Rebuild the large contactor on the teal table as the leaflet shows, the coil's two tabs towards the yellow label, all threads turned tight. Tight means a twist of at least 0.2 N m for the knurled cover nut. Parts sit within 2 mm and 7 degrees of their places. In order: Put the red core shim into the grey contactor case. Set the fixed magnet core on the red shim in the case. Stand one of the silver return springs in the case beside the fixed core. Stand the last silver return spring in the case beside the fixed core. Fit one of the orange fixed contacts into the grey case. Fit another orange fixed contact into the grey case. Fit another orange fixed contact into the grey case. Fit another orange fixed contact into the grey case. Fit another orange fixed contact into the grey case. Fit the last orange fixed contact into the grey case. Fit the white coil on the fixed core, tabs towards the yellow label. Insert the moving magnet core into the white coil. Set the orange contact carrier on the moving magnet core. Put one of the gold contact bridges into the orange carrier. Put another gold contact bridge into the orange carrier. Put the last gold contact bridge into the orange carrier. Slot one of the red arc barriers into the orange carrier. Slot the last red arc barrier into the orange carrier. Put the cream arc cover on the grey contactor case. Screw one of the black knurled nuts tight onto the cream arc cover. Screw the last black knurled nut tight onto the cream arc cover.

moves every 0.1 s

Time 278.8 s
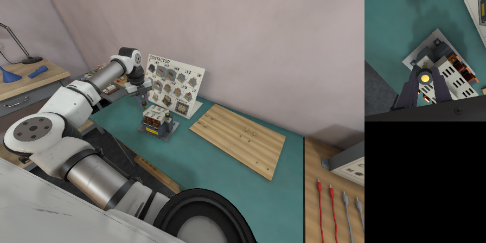C547 R450602374501600500582499557024e429555287 E520547

hold
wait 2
R500500500
R500502500500501500500
R500503500
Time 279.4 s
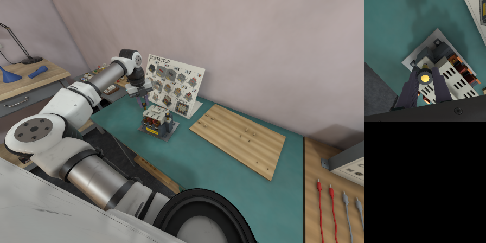C547 R450603374501600500582499557024e428555287 E520547

hold
R500502500
R500502500
R500503500
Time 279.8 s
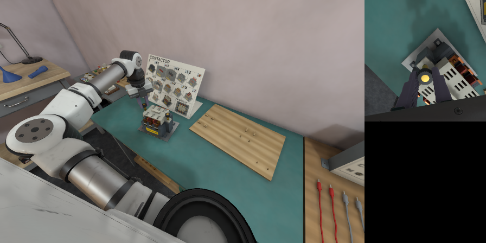C547 R450604374501600500582499557024e428556287 E520547

R500504500
R500504499
R500504499
hold
